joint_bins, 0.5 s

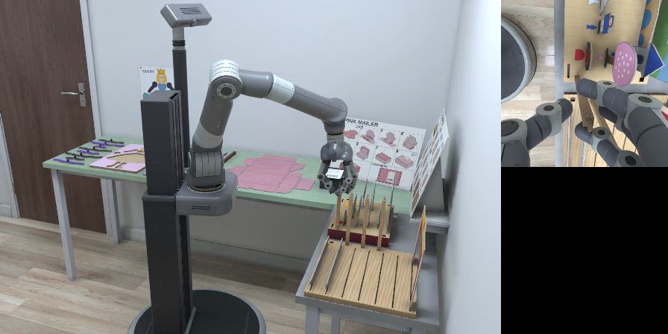R joints 70 30 80 111 -58 71 19, 556 -54 202, 13 -3 -99, 97 -22 14, 31, tips 0 -27 176, 30 -1 174, 0 28 178, -30 -1 174. Torso joints 645. Base. Camera 380 -1638 858, -9 93 -35, 100 9 0

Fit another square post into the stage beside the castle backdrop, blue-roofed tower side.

142 117 146 106 135 160 101 48 128 128 128 128 138 130 128 127 128 128 139 130 128 128 128 128
